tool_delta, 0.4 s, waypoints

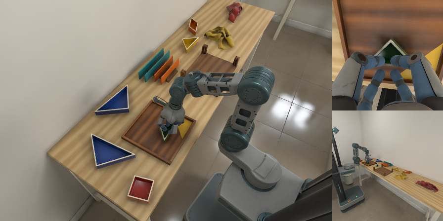R 33 884 560, -13 99 -8, 96 14 25, 23, tips 0 -21 158, 22 0 158, 0 21 158, -21 0 158. Base. Camera 963, 2 80 60, 100 -2 0

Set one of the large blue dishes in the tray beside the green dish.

R561455472506521483499t500500500i500500500m500500500r500500500
